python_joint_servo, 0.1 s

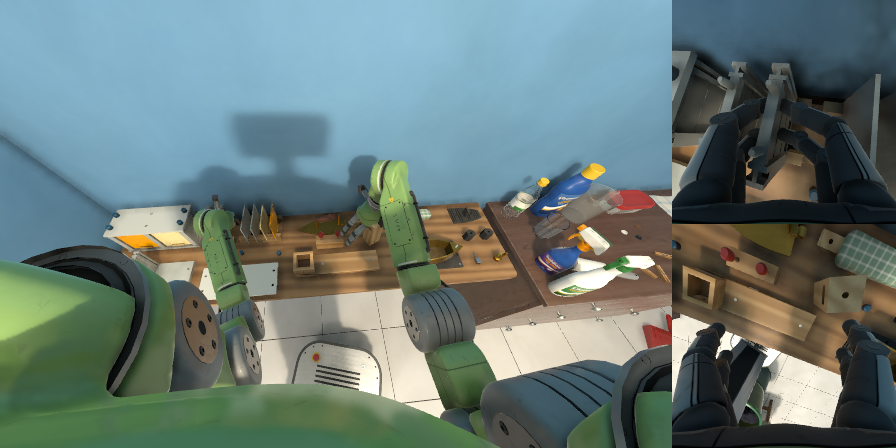R joints -20 -12 84 35 140 130 -153, 499 -16 1026, 2 12 -99, 61 -79 -9, 126, tips 18 -74 147, 18 74 147, -18 74 147, -18 -74 147. L joints 36 -4 25 79 15 -69 94, 520 536 920, 50 43 -75, 41 -88 -23, 0, tips 18 0 143, 18 -16 147, -18 -16 147, -18 -1 139. Torso joints 820. Base. Camera 102 13 1654, 54 9 -84, 17 -99 0
right.servo_j([-0.347, -0.211, 1.463, 0.612, 2.438, 2.265, -2.663])
right.gripper.move(0.126)
right.move_thumb(0.018, -0.074, 0.147)
right.move_index(0.018, 0.074, 0.147)
right.move_middle(-0.018, 0.074, 0.147)
right.move_ring(-0.018, -0.074, 0.147)
left.servo_j([0.632, -0.072, 0.439, 1.374, 0.267, -1.202, 1.639])
left.gripper.move(0.000)
left.move_thumb(0.018, 0.000, 0.143)
left.move_index(0.018, -0.016, 0.147)
left.move_middle(-0.018, -0.016, 0.147)
left.move_ring(-0.018, -0.001, 0.139)
torso.move(0.820)
base.move(0.000, 0.000, 0.000)

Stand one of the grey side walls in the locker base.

left.servo_j([0.631, -0.075, 0.450, 1.381, 0.273, -1.223, 1.646])
left.move_thumb(0.018, -0.003, 0.143)
left.move_index(0.018, -0.007, 0.144)
left.move_middle(-0.018, -0.007, 0.144)
left.move_ring(-0.018, -0.007, 0.136)
